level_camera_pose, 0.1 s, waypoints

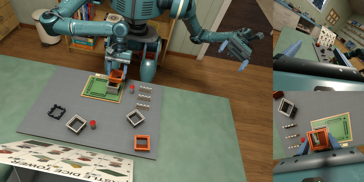R -29 601 579, -5 94 -35, -99 1 16, 59. L 462 463 590, -59 7 -81, -77 -36 53, 110. Base. Camera 1520, 8 77 63, 99 -10 0
R493650395495594465401501516059 L616616398441507419423464553110 B500500500

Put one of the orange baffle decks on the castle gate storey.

R491651393495594466401501517054 B499500500
